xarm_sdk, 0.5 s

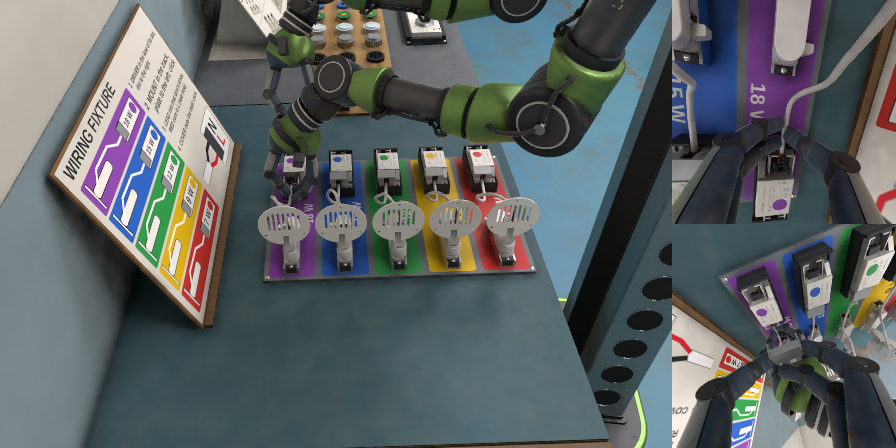R 560 -25 150, -14 60 -79, -98 3 19, 13, tips 0 -18 145, 12 25 146, -12 1 139. L 559 70 45, 12 11 -99, 98 17 14, 0, tips 0 8 145, 12 -8 147, -12 -8 147. Base. Camera 338 898 764, 12 -72 -69, -99 -14 -3
right.set_servo_cartesian([559.9, -25.4, 149.7, 166.2, 35.9, -99.8])
right.set_gripper_position(90)
right.move_thumb(0.0, -17.9, 145.3)
right.move_index(11.5, 24.6, 146.2)
right.move_middle(-11.5, 0.6, 138.9)
left.set_servo_cartesian([558.8, 70.1, 45.4, 171.8, -4.8, 100.5])
left.set_gripper_position(0)
left.move_thumb(0.0, 7.9, 144.7)
left.move_index(11.5, -7.9, 147.3)
left.move_middle(-11.5, -8.0, 146.8)
base.move(0.0, 0.0, 0.0)

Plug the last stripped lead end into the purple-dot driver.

right.set_servo_cartesian([559.9, -25.4, 149.6, 166.2, 35.9, -99.8])
right.set_gripper_position(0)
right.move_thumb(0.0, -0.8, 138.5)
right.move_index(11.5, -5.2, 134.7)
right.move_middle(-11.5, -1.3, 137.9)
left.set_servo_cartesian([558.7, 70.0, 50.3, 171.9, -4.7, 100.5])
left.set_gripper_position(283)
left.move_thumb(0.0, 31.4, 145.4)
left.move_index(11.5, -29.5, 146.4)
left.move_middle(-11.5, -29.5, 146.6)
base.move(0.0, 0.2, 0.0)
